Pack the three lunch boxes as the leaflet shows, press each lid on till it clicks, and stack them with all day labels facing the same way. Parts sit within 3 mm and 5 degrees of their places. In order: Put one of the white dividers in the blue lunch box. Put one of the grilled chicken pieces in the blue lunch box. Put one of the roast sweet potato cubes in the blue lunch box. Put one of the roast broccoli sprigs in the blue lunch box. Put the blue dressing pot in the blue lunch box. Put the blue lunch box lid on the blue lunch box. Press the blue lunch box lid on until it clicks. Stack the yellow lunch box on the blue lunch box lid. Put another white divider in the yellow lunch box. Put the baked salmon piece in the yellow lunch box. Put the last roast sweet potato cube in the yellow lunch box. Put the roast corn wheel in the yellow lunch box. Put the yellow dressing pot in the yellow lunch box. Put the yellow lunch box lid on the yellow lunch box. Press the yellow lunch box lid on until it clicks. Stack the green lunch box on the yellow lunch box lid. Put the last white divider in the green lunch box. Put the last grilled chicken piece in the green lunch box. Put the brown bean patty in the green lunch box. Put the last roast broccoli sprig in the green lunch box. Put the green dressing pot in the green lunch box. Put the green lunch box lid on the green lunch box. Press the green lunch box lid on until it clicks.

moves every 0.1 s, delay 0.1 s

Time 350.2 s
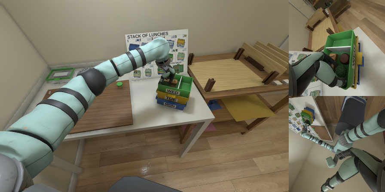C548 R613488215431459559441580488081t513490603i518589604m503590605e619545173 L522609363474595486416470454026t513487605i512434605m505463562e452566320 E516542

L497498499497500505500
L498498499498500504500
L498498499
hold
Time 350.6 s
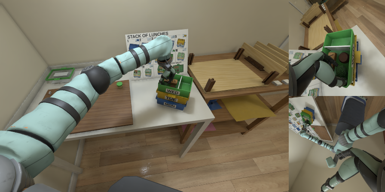C548 R613488215431459559441580488081t513490603i518589604m503590605e619545173 L522608363468593482418463455026t513487605i512434605m505463562e457564319 E516542

hold
L500498500
L502498500
L501498500
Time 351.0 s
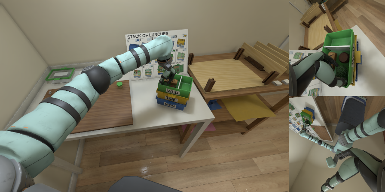C548 R613488215431459559442580488081t513490603i518589604m503590605e619545173 L522608363468593482418463455026t513487605i512434605m505463562e457564319 E516542

hold
L499498499
hold
L499496499
L499487499
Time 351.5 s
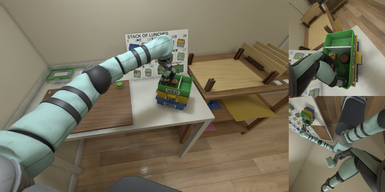C548 R613488215431459559442580488081t513490603i518589604m503590605e619545173 L522608363468593482419463455026t513487605i512434605m505463562e458564319 E516542

L499477499
L498469499
L498466499
L498468499
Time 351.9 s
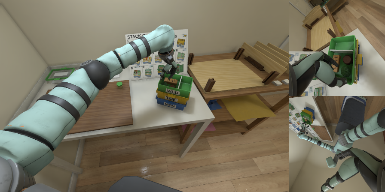C548 R613488215431459559441580488081t513490603i518589604m503590605e619545173 L522598363468593483418463455026t513487605i512434605m505463562e458560320 E516542

L499474499
L499485499
hold
hold
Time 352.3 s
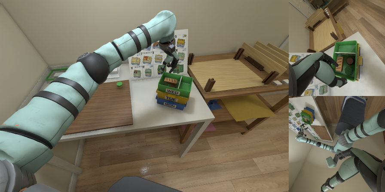C548 R613488215431459559441580488081t513490603i518589604m503590605e619545173 L522590363468593482419463455026t513487605i512434605m505463562e459554320 E516542

hold
Lt500501500i501499500m500500501
Lt500505501i502493501m500500510
L499498499t500514501i504485501m499488530
Lt500520499i505482499m499469539
Lt500518498i505484498m500451532
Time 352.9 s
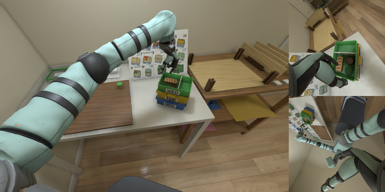C548 R613488215431459559442580488081t513490603i518589604m503590605e619545173 L522590363468593482419463455035t513492605i514427607m505463574e459554320 E516542

Li504490498m501461516
Lm501476503
Lm501488499
Lt500501500
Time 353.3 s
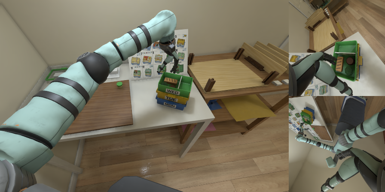C548 R613488215431459559442580488081t513490603i518589604m503590605e619545173 L523589363468593482418463455081t513510603i519411604m505417606e459554320 E516542

hold
L496498500t500497501i500504501m500505500
L488497503501499498500t500491501i500509501m500512500
L479499507502499497500t500487501i500512501m500513500
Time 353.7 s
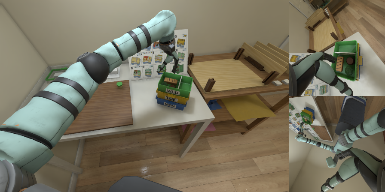C548 R613488215431459559441580488081t513490603i518589604m503590605e619545173 L522589363468593482419463455081t513510603i520412605m505411605e458554320 E516542

L468507511503498496500t500488500i500512500m500512500
L460516514503498495500t500489500i500510500m500505500
L456521516503498494500t500496500i500504500m500505500
L455522517503497494500t500498500i500499500m500501500
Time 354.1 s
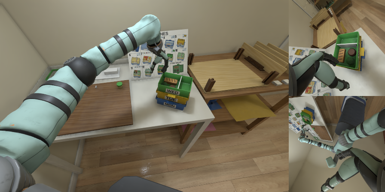C548 R613488215431459559442580488081t513490603i518589604m503590605e619545173 L510593368474595485418470452058t513496604i520426606m505426605e445559321 E516542

L456521517503497494500t500495500i500501500m500503500
L456521516503498494500t500498500
L455522516504498495500t500496500i500502500m500502500
L455522516504497495500t500501500i501500500
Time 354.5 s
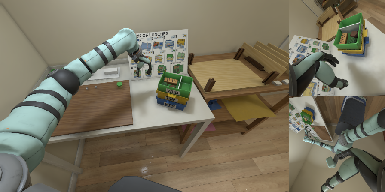C548 R613488215431459559442580488081t513490603i518589604m503590605e619545173 L491603376483598489417480448051t513492605i520428606m505428605e428567319 E516542

L455522517504497495500i500501500
L456522517504497494500t500501500
L456522516504497494500
L458521515504498495500
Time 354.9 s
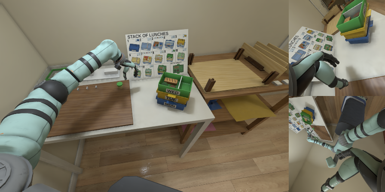C548 R613488215431459559442580488081t513490603i518589604m503590605e619545173 L473614384492600494418490443050t513492605i520429606m505429605e417574314 E516542

L464518513503498496500
L470514511503498497500
L478510508503498498500
L486506504
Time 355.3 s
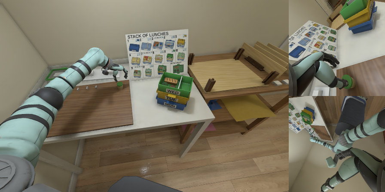C548 R613488215431459559442580488081t513490603i518589604m503590605e619545173 L457622390499600499420498441050t513492605i520429606m505429605e413579310 E516542

L493502501501500499500
hold
L500498499500500500500
hold
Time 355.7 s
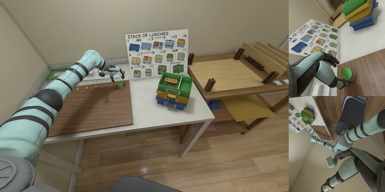C548 R613488216431459559442580488081t513490603i518589604m503590605e619545173 L453624392500600501420501440050t513492605i520429606m505429605e413580310 E516542

L500500499
L500506499
L500512499
L499517499
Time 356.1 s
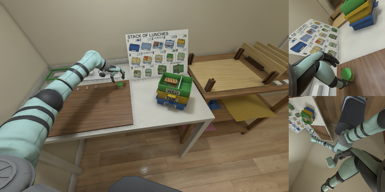C548 R613488216431459559442580488081t513490603i518589604m503590605e619545173 L454625392500600500420500440050t513492605i520429606m505429605e413580310 E516542

L498518499
L499514499
L499510499
L499508499
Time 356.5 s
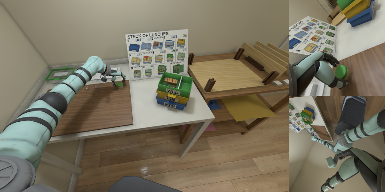C548 R613488216431459559442580488081t513490603i518589604m503590605e619545173 L454633392500600500420500440050t513492605i520429606m505429605e415583309 E516542

L500506499
L500502499
hold
Lt500499500m500501500
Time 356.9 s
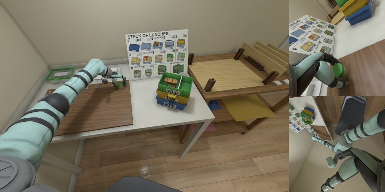C548 R613488216431459559442580488081t513490603i518589604m503590605e619545173 L454636392500600500420500440050t513492605i520429606m505429605e417584309 E516542

Lt500494500i500506500m500507500
Lt500488500i500511500m500512500
Li500511500m500512500
Lt500499500i500501500m500501500
Lt500495499i500503499m500502499
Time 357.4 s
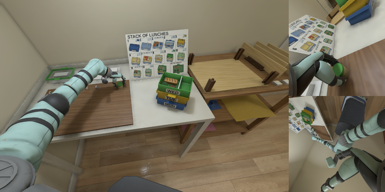C548 R613488216431459559442580488081t513490603i518589604m503590605e619545173 L454636392500600500420500440032t513483605i520438606m505439605e416584309 E516542

Lt501490498i500504499m500504499
Lt501487497i500507498m500507498
hold
Li499507499m500506498
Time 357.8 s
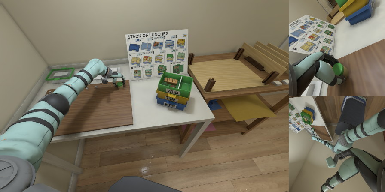C548 R613488216431459559442580488081t513490603i518589604m503590605e619545173 L454636392500600500420500440029t513481604i520439605m505440605e416584309 E516542

hold
hold
L500487499
L502473498500499500500
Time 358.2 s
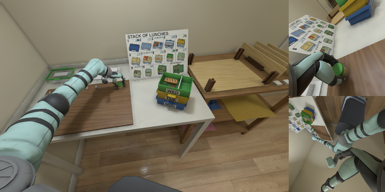C548 R613488215431459559442580488081t513490603i518589604m503590605e619545173 L454636392500600500420500440029t513481604i520440605m505440605e416584309 E516542

L508462496500496500500
L515456493500494500500
L526458489500493500500e491482503
L536464486499493499500
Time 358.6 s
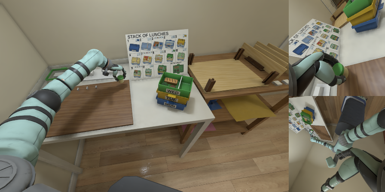C548 R613488215431459559442580488081t513490603i518589604m503590605e619545173 L459619390500600501424500435029t513481604i520440605m505440605e411579309 E516542

L543471484499493499500
L547477483500493500500
L549480482500493500500
L548480482499493499500
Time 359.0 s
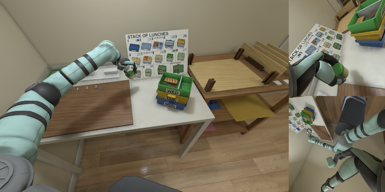C548 R613488216431459559442580488081t513490603i518589604m503590605e619545173 L478608383499600501432500427029t513481604i520440605m505440605e413574312 E516542

L548479482499493499500
L548479482500493499500
L547480482500493499500
L547480482500493500500
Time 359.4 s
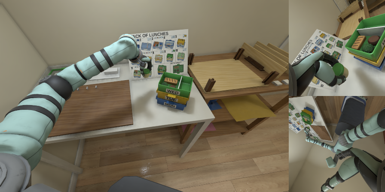C548 R613488216431459559442580488081t513490603i518589604m503590605e619545173 L500599376500600500440500420029t513481604i520440605m505440605e423570317 E516542

L547480482500493500500
L547480482500493500500
L548479482500492499500
L548480482500492499500
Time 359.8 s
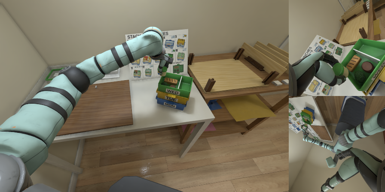C548 R613488215431459559441580488081t513490603i518589604m503590605e619545173 L521591368500600500450500414029t513481604i520440605m505440605e439565320 E516542

L548485481500493500500
L546492482501493500500
L537506485501494499500
L525519490501495499500
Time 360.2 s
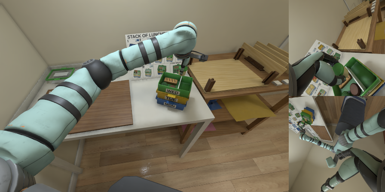C548 R613488215431459559441580488081t513490603i518589604m503590605e618545173 L542587361500600500460500408029t513481604i520440605m505440605e460559319 E516542

L512521495
L502517498
L499509499
L498502499500500500500
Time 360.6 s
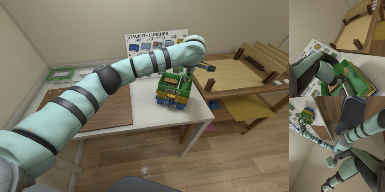C548 R613488216431459559442580488081t513490603i518589604m503590605e618545173 L547596359500600500463501407029t513481604i520440605m505440605e466562317 E516542

hold
hold
L499505499
L498513499
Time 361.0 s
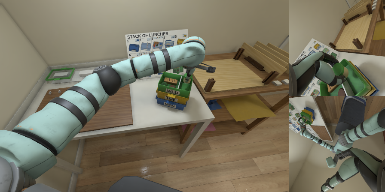C548 R613488215431459559441580488081t513490603i518589604m503590605e618545173 L547596359500600500463500407029t513481604i520440605m505440605e467563317 E516542

L498519499
L498522499
L499518499
L499513499
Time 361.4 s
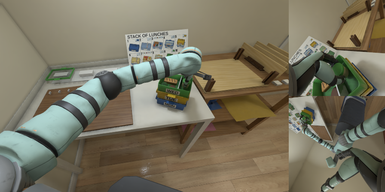C548 R613488216431459559442580488081t513490603i518589604m503590605e619545173 L547606359500600500463500407029t513481604i520440605m505440605e466567316 E516542

L498510499
L498507499t500492499i499505499m500504499
L499503499t500497500i500502500m500501500
Lt500501500i500499500m500499500
